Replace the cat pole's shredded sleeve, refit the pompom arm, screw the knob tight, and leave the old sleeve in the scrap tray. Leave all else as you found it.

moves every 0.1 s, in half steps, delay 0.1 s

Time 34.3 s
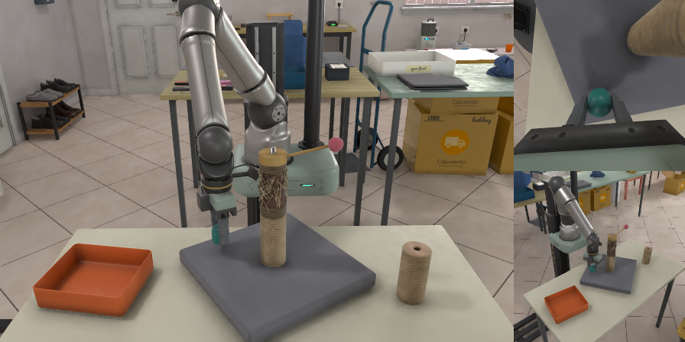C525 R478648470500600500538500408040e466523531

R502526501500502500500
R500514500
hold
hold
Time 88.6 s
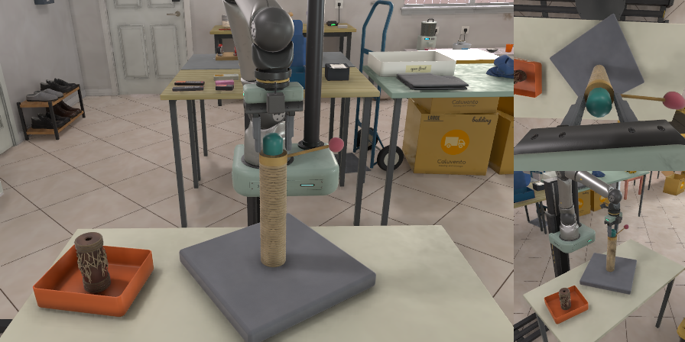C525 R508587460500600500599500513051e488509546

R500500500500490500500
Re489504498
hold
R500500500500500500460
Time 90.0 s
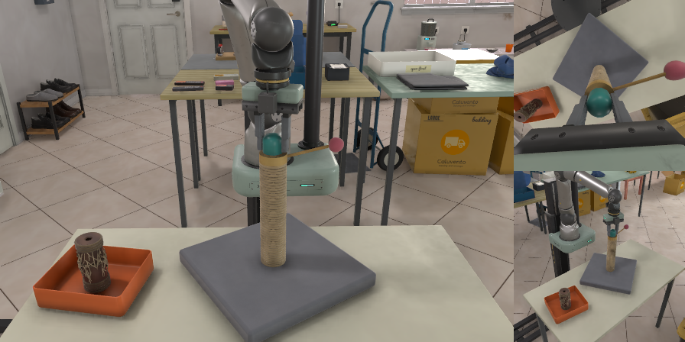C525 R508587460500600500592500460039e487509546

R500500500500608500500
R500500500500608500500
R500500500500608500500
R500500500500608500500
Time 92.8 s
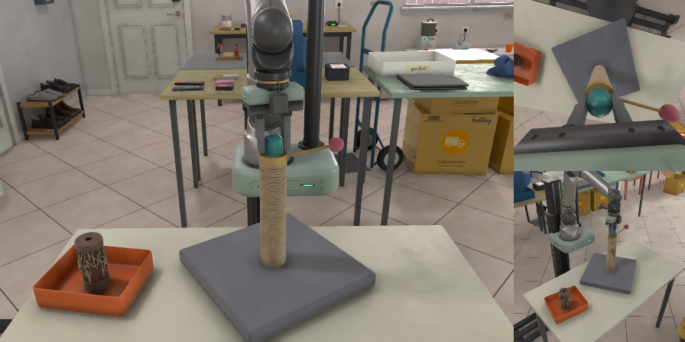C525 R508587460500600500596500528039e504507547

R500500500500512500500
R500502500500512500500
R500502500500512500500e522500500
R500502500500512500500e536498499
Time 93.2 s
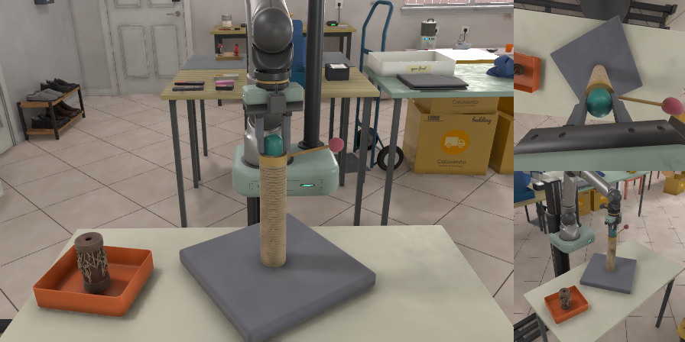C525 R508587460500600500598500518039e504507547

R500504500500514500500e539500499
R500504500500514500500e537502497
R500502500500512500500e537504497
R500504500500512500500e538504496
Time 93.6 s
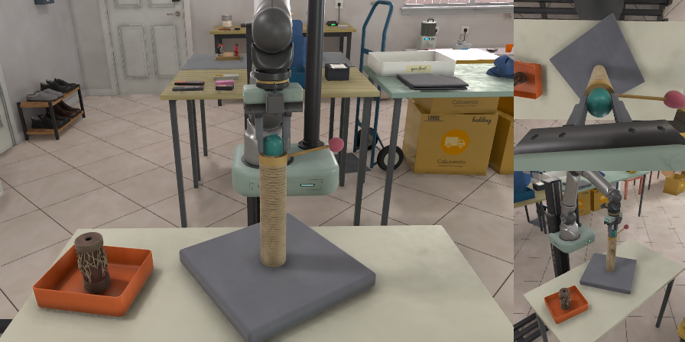C525 R508587460500600500600500508039e512507547

R500502500500514500500e538504496
R500500500500510500500
Re514502500
hold
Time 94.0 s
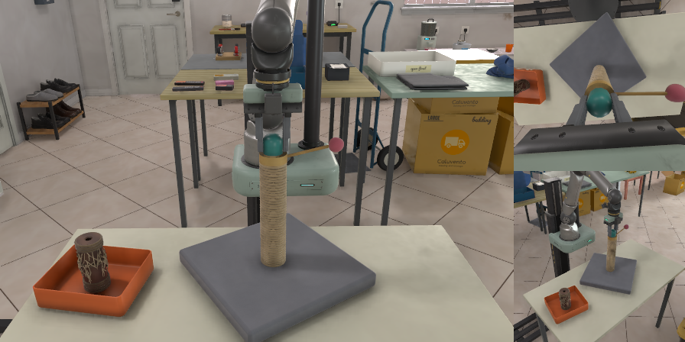C525 R508587460500600500600500499039e518507547

hold
R500500500500500500512
hold
hold
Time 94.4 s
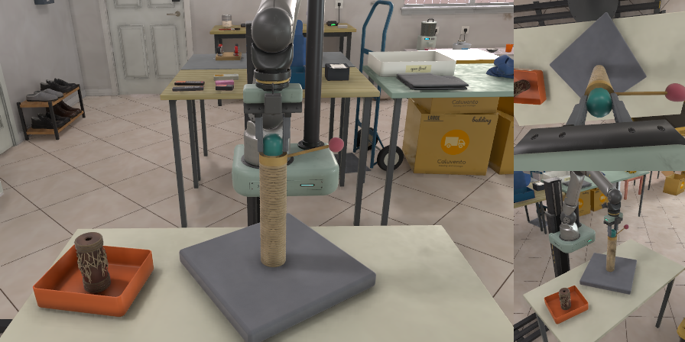C525 R508587460500600500600500499045e520508547

hold
hold
R500500500500478500500
R500500500500444500500
R500500500500418500500
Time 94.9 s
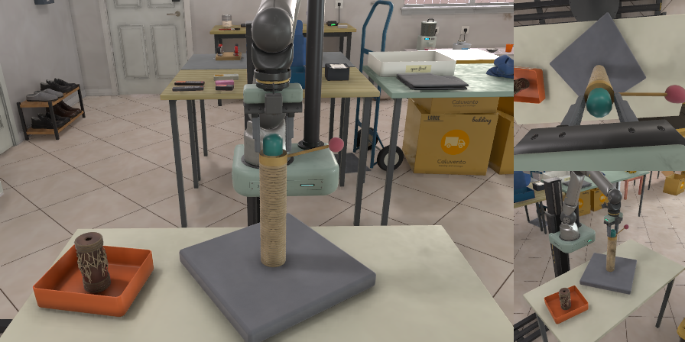C525 R508587460500600500599500512051e519507547

R500500500500404500500
R500500500500398500500
R500500500500396500500
R500500500500396500500
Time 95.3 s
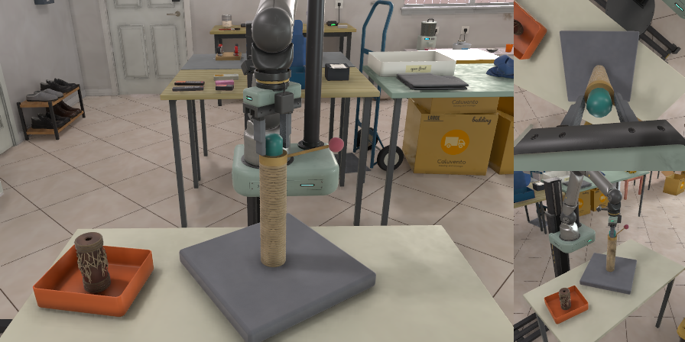C525 R508587460500600500572500569051e517507547

R500500500500396500500
R500500500500396500500
R500500500500396500500
R500500500500396500500
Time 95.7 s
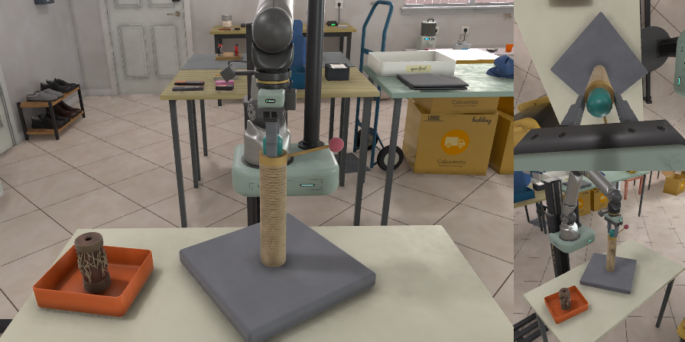C525 R508587460500600500501500600051e515507547

R500500500500396500500
R500500500500396500500
R500500500500396500500
R500500500500396500500
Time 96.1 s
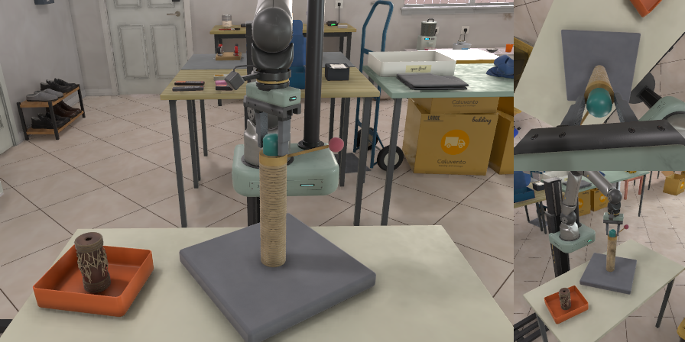C525 R508587460500600500429500570051e514507548

R500500500500396500500
R500500500500396500500
R500500500502396501500
R500500500502396501500
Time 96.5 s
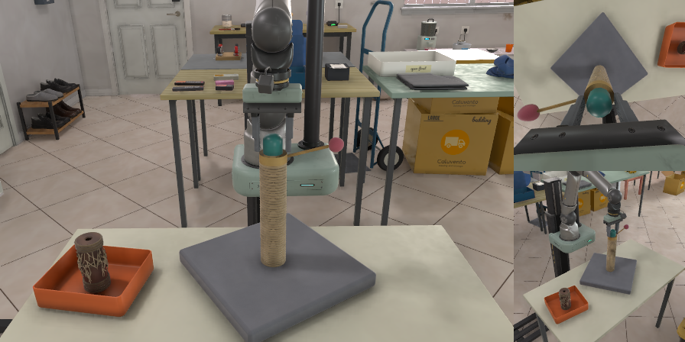C525 R508587460500600500400500498051e512507548

R500500500500396500500
R500500500498396499500
R500500500500396500500
R500500500500396500500
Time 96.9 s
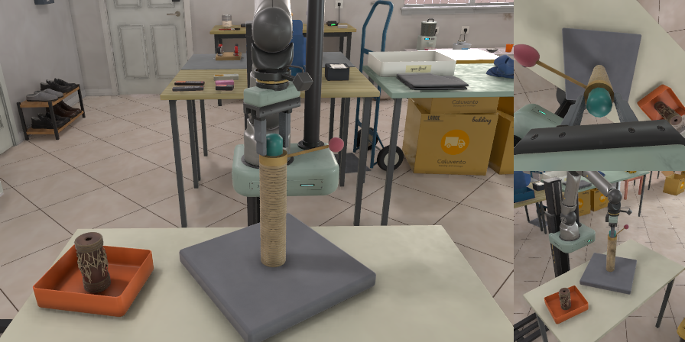C525 R508587460500600500432500426051e511507548

R500500500500396500500
R500500500500396500500
R500500500500396500500
R500500500500396500500
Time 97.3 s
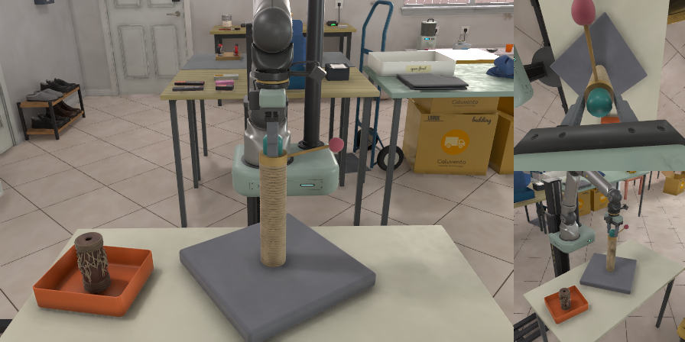C525 R508587460500600500516500401051e510507547

R500500500500396500500
R500500500500402500500e503500502
R500500500498412499500
R502500501498440499500
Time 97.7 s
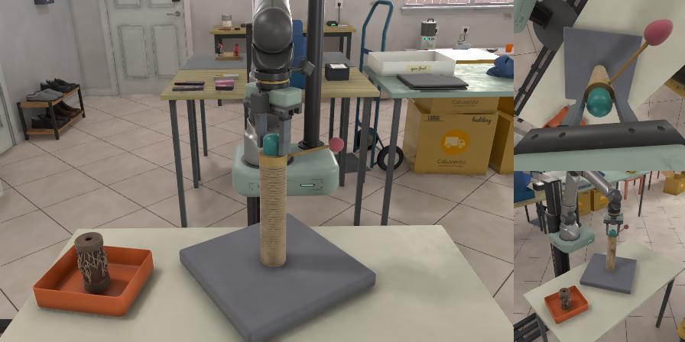C525 R508587460500600500575500433051e510507547

R498500499500474500500
hold
R500500500500500500492
hold
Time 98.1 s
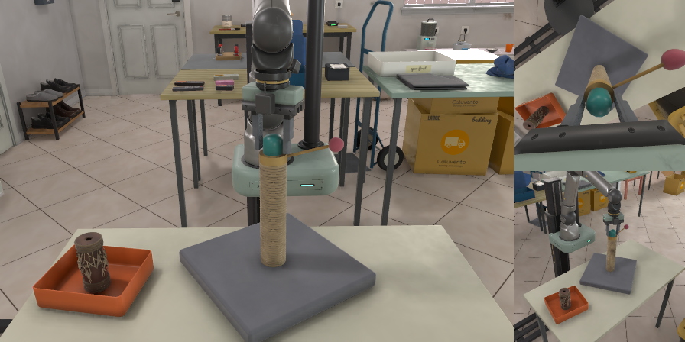C525 R508587460500600500590500457051e509507547

R500500500500500500492
hold
R500500500500502500492
hold
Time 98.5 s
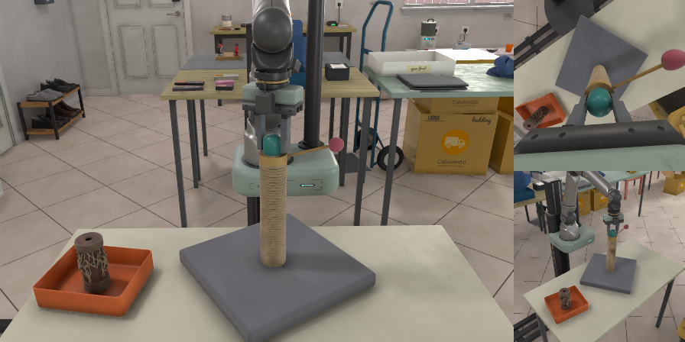C525 R508587460500600500590500457040e509507548

hold
R500500500500520500500
R500500500500554500500
R500500500500580500500
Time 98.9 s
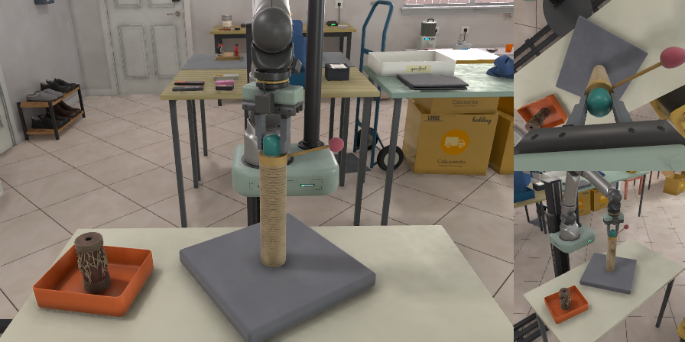C525 R508587460500600500587500451040e509507548

R500500500500594500500
R500500500500600500500
R500500500500602500500
R500502500500602500500
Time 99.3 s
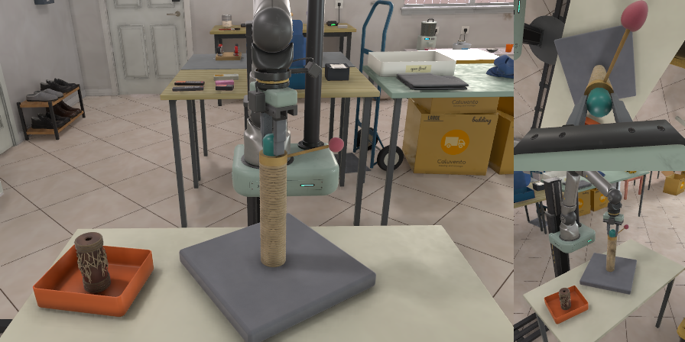C525 R508587460500600500527500404040e510507548

R500502500500602500500
R500502500500600500500
R500502500500602500500
R500502500500602500500
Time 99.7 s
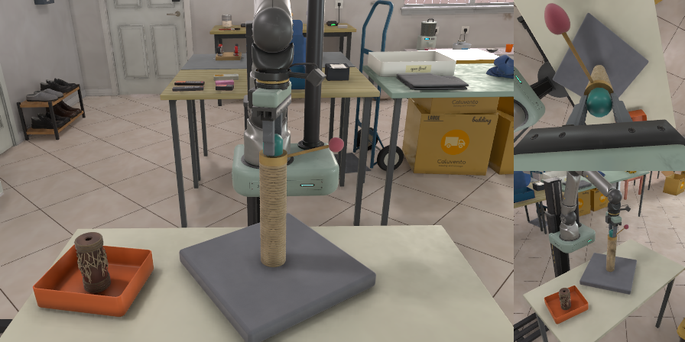C525 R508587460500600500460500408040e511507548

R500502500500602500500
R500502500500602500500
R500502500500602500500
R500500500500602500500
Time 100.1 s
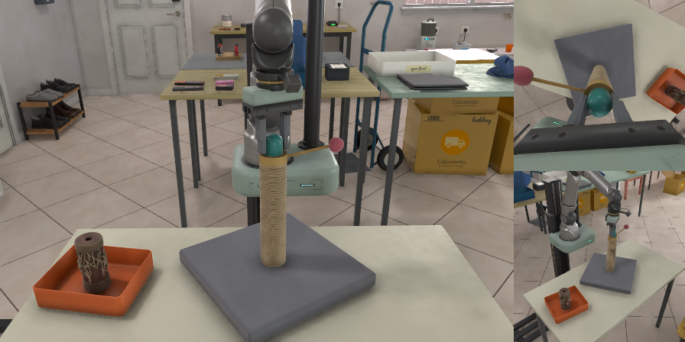C525 R508587460500600500407500464040e512507547

R500500500500602500500
R500500500500602500500e512502500
R500500500500602500500
R500500500500602500500
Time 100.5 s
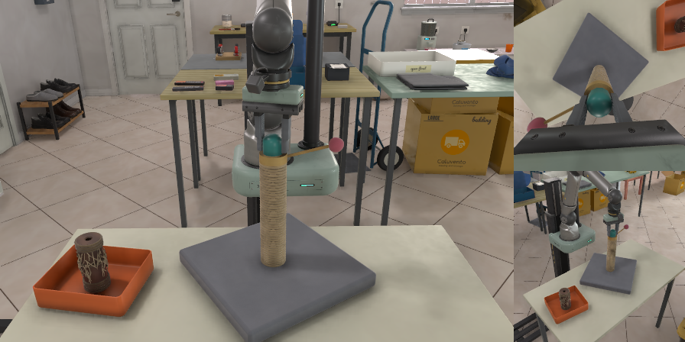C525 R508587460500600500408500540040e513507547

R500500500500606500500
R500502500500608500500
R498502499500608500500
R498500499500608500500
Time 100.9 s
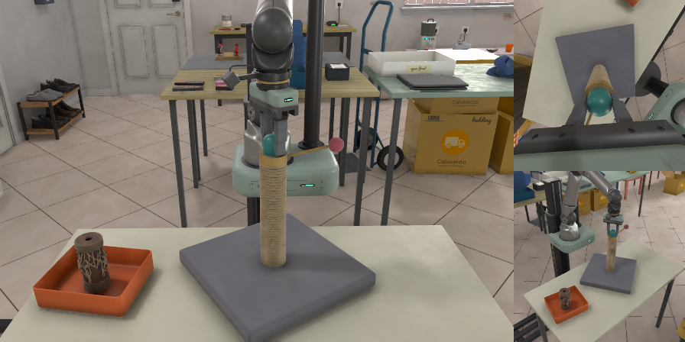C525 R508588460500600500470500595041e515507547

R500500500499610502500
R500500500500608500500
R500500500500608500500
R500500500500604500500
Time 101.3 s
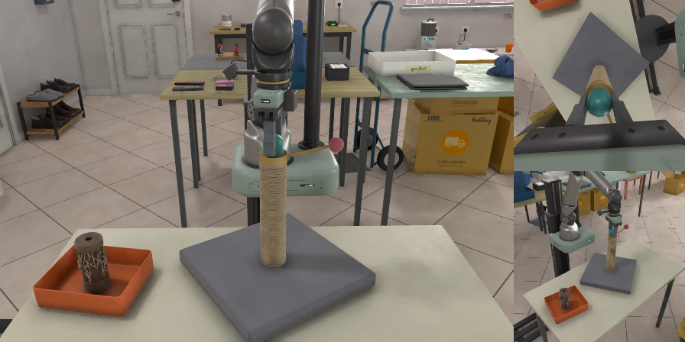C525 R508588460500600500536500593041e516507547

R500500500500594500500
R500500500500566500500
R500500500500532500500
hold
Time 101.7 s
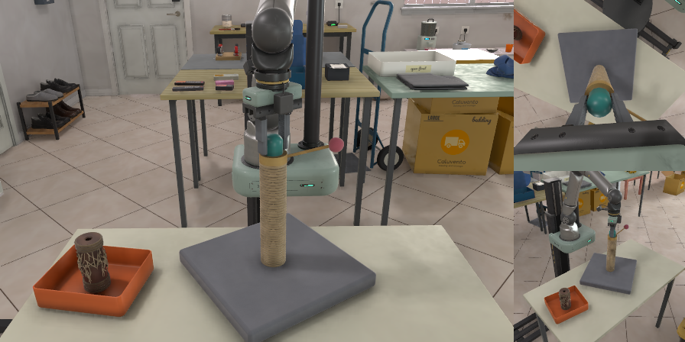C525 R508588460500600500584500554041e517507547

hold
R500502500500528500500e510500499
R500502500500552500500
R500500500500560500500
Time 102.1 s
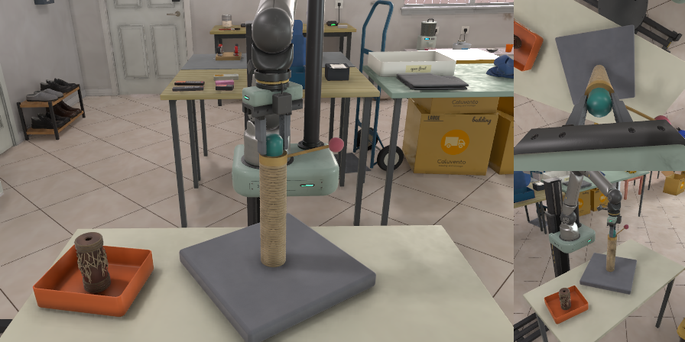C525 R508588460500600500592500540040e518507547

R499500502500556500500
R499500502500540500500
hold
R500500500500508500500
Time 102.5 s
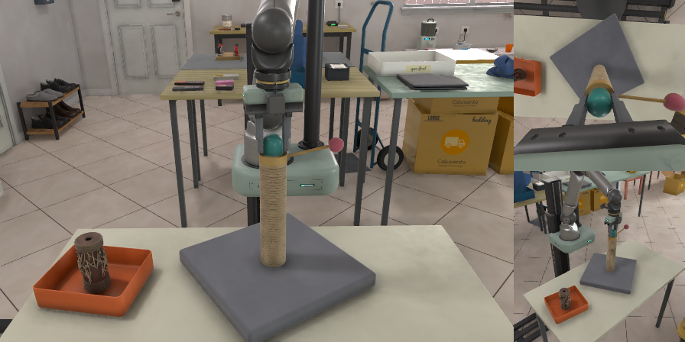C525 R508588460500600500599500511040e519507547

hold
R500500500500506500540
R500500500500506500540
R500500500500506500540
R500500500500506500540
R500500500500506500540
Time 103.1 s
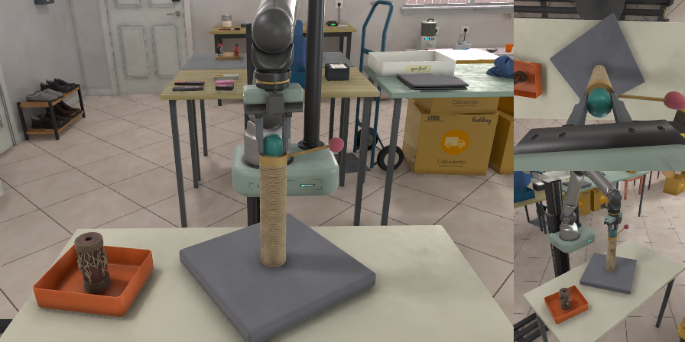C525 R508588460500600500599500510043e519507547

R500502500500504500523
hold
R500500500
R500498500
R500488500
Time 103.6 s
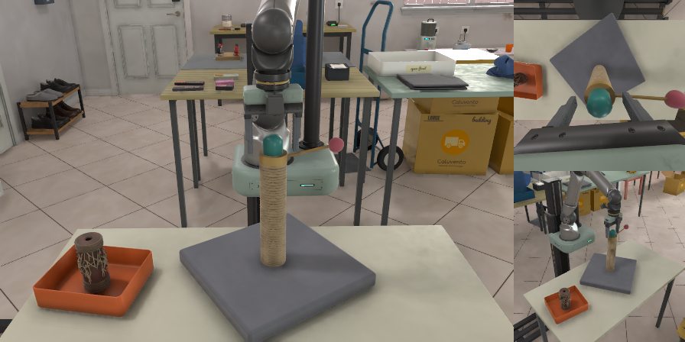C525 R508588460500600500600500508081e519507547

R500474500
R500452500
R500434500
R500426500
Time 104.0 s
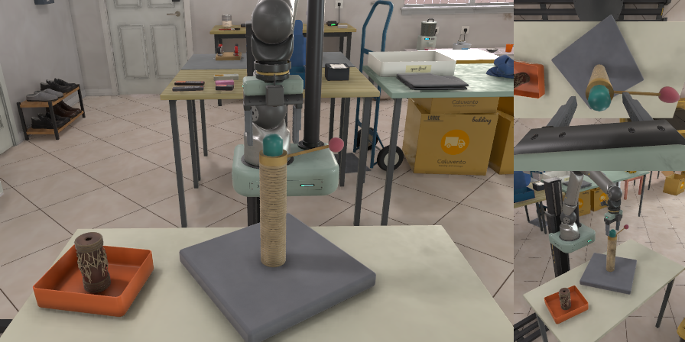C525 R508582460500600500600500508081e518507549

R500428500
R500448500
R500470500
R501486498
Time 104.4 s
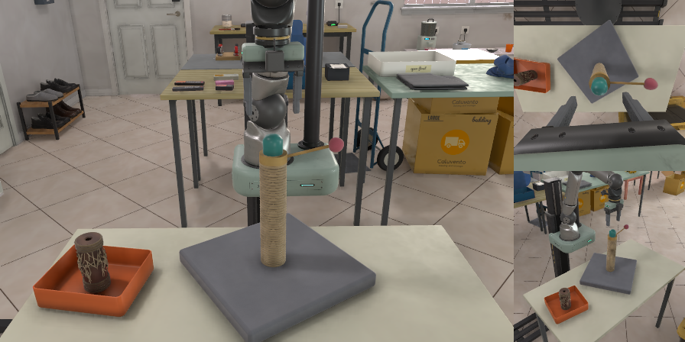C525 R508567460500600500600500508081e517506550

hold
hold
hold
hold
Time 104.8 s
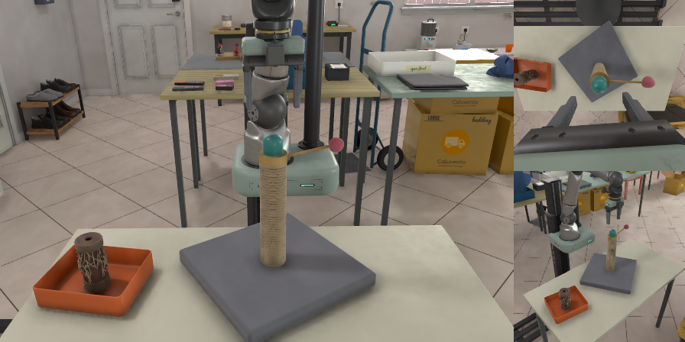C525 R508565460500600500600500508081e517506550

hold
hold
hold
hold
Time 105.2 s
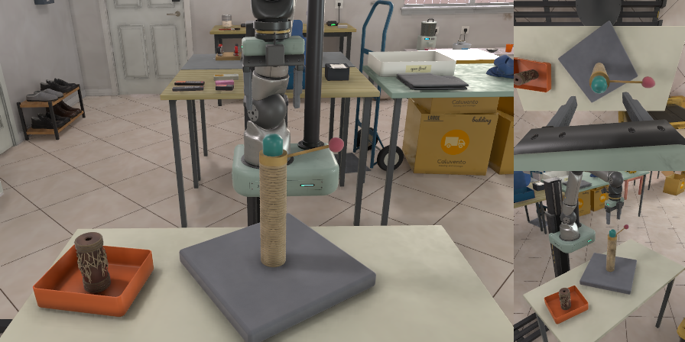C525 R508565460500600500600500508081e517506550

hold
hold
hold
hold
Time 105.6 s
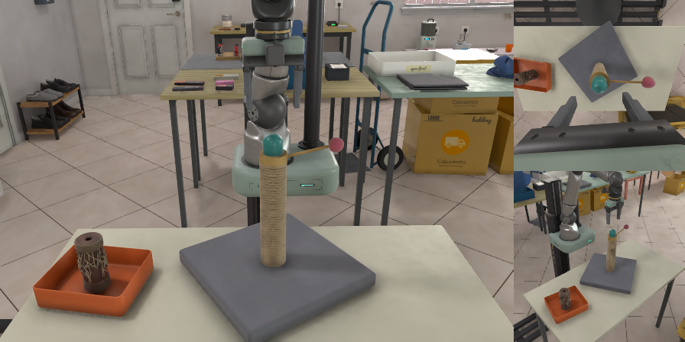C525 R508565460500600500600500508081e517506550

done
